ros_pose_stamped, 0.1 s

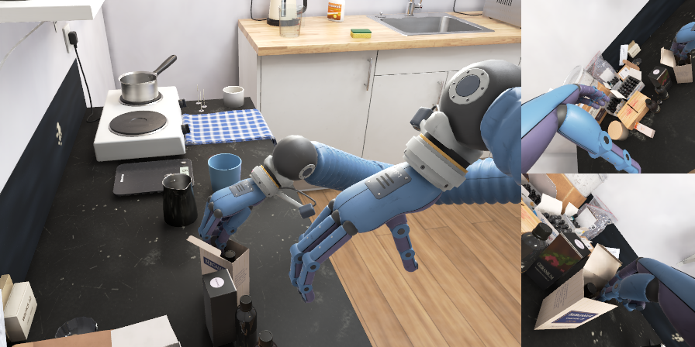R 845 -393 886, 35 1 -94, 91 25 34, 0, tips 17 34 144, 15 52 142, 6 36 79, -9 32 66. L 701 -92 1084, 0 0 -100, -100 0 0, 116, tips 15 27 139, 23 -111 142, 6 -111 142, -11 -111 137. Camera 896 262 1455, -17 -84 -52, -98 20 1
right_pose: {position: {x: 0.8454, y: -0.3930, z: 0.8857}, orientation: {x: 0.602, y: 0.779, z: 0.111, w: 0.138}}
right_gripper: {position: 0.0000}
right_thumb: {thumb_x: 0.0165, thumb_y: 0.0339, thumb_z: 0.1437}
right_index: {index_x: 0.0150, index_y: 0.0522, index_z: 0.1424}
right_middle: {middle_x: 0.0063, middle_y: 0.0357, middle_z: 0.0788}
right_ring: {ring_x: -0.0085, ring_y: 0.0318, ring_z: 0.0664}
left_pose: {position: {x: 0.7010, y: -0.0923, z: 1.0840}, orientation: {x: -0.707, y: 0.707, z: 0.001, w: 0.000}}
left_gripper: {position: 0.1162}
left_thumb: {thumb_x: 0.0151, thumb_y: 0.0268, thumb_z: 0.1388}
left_index: {index_x: 0.0231, index_y: -0.1108, index_z: 0.1422}
left_middle: {middle_x: 0.0060, middle_y: -0.1108, middle_z: 0.1421}
left_ring: {ring_x: -0.0106, ring_y: -0.1115, ring_z: 0.1375}

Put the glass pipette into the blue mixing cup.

right_pose: {position: {x: 0.8446, y: -0.3927, z: 0.8884}, orientation: {x: 0.602, y: 0.778, z: 0.111, w: 0.138}}
right_gripper: {position: 0.0002}
right_thumb: {thumb_x: 0.0155, thumb_y: 0.0359, thumb_z: 0.1437}
right_index: {index_x: 0.0152, index_y: 0.0495, index_z: 0.1415}
right_middle: {middle_x: 0.0071, middle_y: 0.0346, middle_z: 0.0757}
right_ring: {ring_x: -0.0085, ring_y: 0.0327, ring_z: 0.0661}
left_pose: {position: {x: 0.7010, y: -0.0922, z: 1.0840}, orientation: {x: -0.707, y: 0.707, z: 0.001, w: 0.000}}
